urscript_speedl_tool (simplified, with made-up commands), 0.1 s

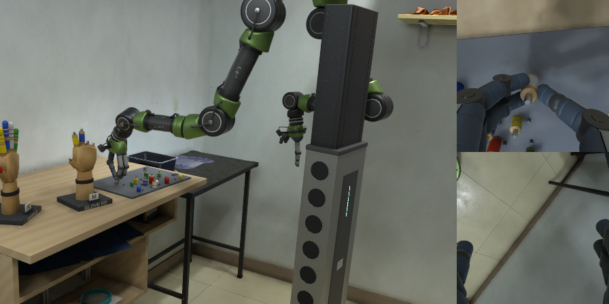R 298 419 1942, -4 87 49, -35 -48 81, 126, tips 0 -75 146, 12 74 147, -12 74 147. L -397 497 1687, 0 100 0, -75 0 66, 7, tips 0 11 145, 12 -12 146, -12 -13 147. Base. Camera 552, 1 22 98, 100 -7 0

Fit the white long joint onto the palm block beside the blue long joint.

right: speedl(in_tool([0.000, 0.000, 0.000, 0.00, 0.00, 0.00]), a=5)
right: rq_move(0)
right: set_thumb([0.000, 0.000, 0.000])
right: set_index([0.000, 0.000, 0.000])
right: set_middle([0.000, 0.000, 0.000])
left: speedl(in_tool([0.064, -0.027, -0.183, 0.06, 0.07, -0.19]), a=5)
left: rq_move(255)
left: set_thumb([0.000, 0.000, 0.000])
left: set_index([0.000, 0.000, 0.000])
left: set_middle([0.000, 0.000, 0.000])
set_base([0.000, 0.000, 0.00])
